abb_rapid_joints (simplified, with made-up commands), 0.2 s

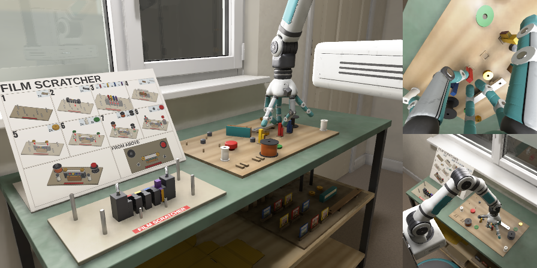R joints 4 46 107 0 28 -12, 561 -30 827, -1 0 -100, 99 15 -1, 21, tips 0 -18 147, 113 -37 129, 11 15 146, -11 15 147, -113 -36 129. Torso joints 734. Base. Camera -280 626 1103, 88 -37 -29, -39 -92 -2
MoveAbsJ [3.5,45.8,106.7,0.1,27.9,-12.1], v10, fine, tool0;
g_MoveTo 21.1;
Set_thumb [0.0,-18.1,146.6];
Set_index [113.1,-36.6,128.9];
Set_middle [10.9,15.4,146.4];
Set_ring [-10.8,15.3,146.5];
Set_little [-112.6,-36.5,129.5];
Set_torso [734.1];
Set_base [0.0,0.0,0.0];

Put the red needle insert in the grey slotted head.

MoveAbsJ [3.5,46.5,106.5,0.1,27.3,-12.1], v40, fine, tool0;
g_MoveTo 12.0;
Set_thumb [0.0,-13.1,146.6];
Set_index [113.5,-37.1,128.5];
Set_middle [8.6,12.2,146.4];
Set_ring [-8.4,12.2,146.5];
Set_little [-112.2,-36.4,129.7];
Set_base [-0.1,-0.2,0.0];
